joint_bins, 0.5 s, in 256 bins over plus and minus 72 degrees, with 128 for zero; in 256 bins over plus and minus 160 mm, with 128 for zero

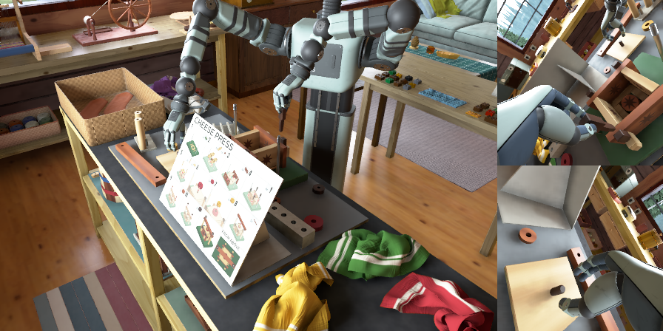R joints 134 40 5 99 11 5 -37, 554 -374 912, 0 0 -100, 100 -4 0, 38, tips 13 14 104, 20 65 105, 5 65 105, -8 34 55. L joints 130 16 75 117 57 3 -16, 437 -35 1061, 0 0 -100, -85 52 0, 3, tips 13 -27 104, 14 -48 106, 5 -38 53, -8 -36 46. Torso joints 736. Base. Camera 1566 372 1633, -76 -35 -55, -42 91 0

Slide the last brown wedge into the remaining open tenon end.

128 128 128 128 128 128 128 115 128 127 128 128 126 128 128 126 128 128 128 128 131 101 136 127 131 130 154 0 128 128 128 128 128 128 128 128 128 128 128 128 128 128 128 128
